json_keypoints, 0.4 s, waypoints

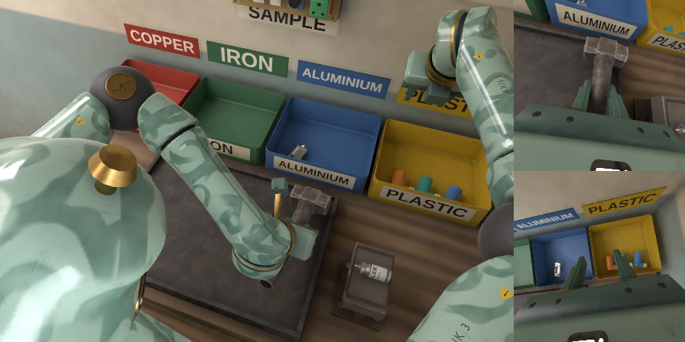R 736 -218 255, 51 7 -86, 15 -99 1, 49. L 477 -81 70, 69 -4 -72, 1 -100 7, 30. Base. Camera 86 -189 711, 58 29 -76, 45 -89 0
{"right": {"points": [674.7, -226.8, 358.2, 730.3, -183.8, 255.0, 741.1, -252.3, 255.5]}, "left": {"points": [393.7, -76.6, 156.1, 477.2, -106.1, 71.3, 476.5, -56.5, 68.0]}, "base": [0.0, 0.0, 0.000]}

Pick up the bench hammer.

{"right": {"points": [674.4, -226.8, 357.9, 730.0, -183.8, 254.6, 740.7, -252.3, 255.2]}, "left": {"points": [398.9, -49.8, 191.1, 469.0, -97.0, 105.3, 473.4, -78.0, 100.8]}, "base": [-0.1, -0.3, -0.001]}
